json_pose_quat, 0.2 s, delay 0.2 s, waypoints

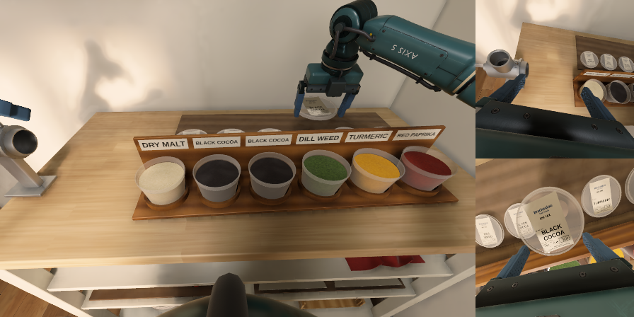R 596 -235 982, 20 -3 -98, -6 -100 1, 105. L 418 381 1090, 70 -10 -71, -14 -99 0, 110. Base. Head -2 41. Camera 113 -3 1247, 75 -3 -66, -4 -100 0
{"right": {"position": [0.596, -0.235, 0.982], "rotation": [0.010, 0.995, -0.031, 0.099], "gripper": 0.105}, "left": {"position": [0.418, 0.381, 1.090], "rotation": [0.028, 0.922, -0.065, 0.380], "gripper": 0.110}, "base": [0.000, 0.000, 0.000], "head": [-0.036, 0.719]}

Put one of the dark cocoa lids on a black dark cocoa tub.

{"right": {"position": [0.523, -0.171, 0.996], "rotation": [0.014, 0.985, -0.046, 0.167], "gripper": 0.096}}
